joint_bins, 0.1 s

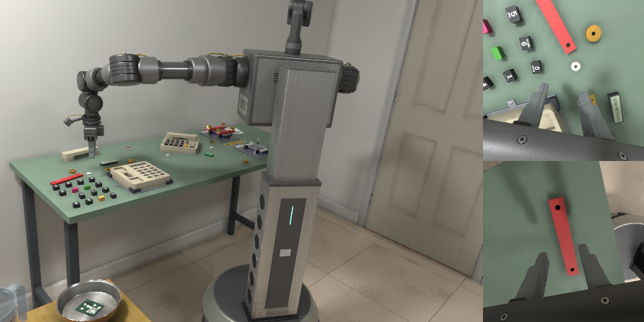R joints 88 32 -114 96 -66 -4 41, 512 -252 55, 0 0 -100, -92 -39 0, 41. L joints 86 111 -107 86 -70 3 -26, 139 750 100, 0 -1 -100, 100 -1 0, 41. Torso joints 780. Base. Camera -1465 615 692, 90 -27 -35, -25 -96 10

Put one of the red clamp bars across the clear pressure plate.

128 128 128 128 128 128 128 95 132 121 113 101 135 140 147 95 128 128 128 128
